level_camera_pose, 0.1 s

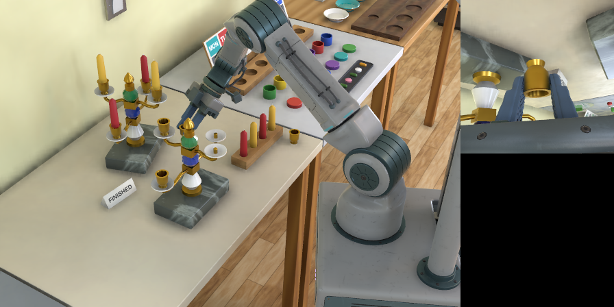R -129 1047 1506, -56 76 -33, 51 0 -86, 27. Base. Camera 1153, 0 60 80, 100 1 0
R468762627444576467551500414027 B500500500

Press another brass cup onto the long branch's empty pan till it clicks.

R476750625444576466551500414017
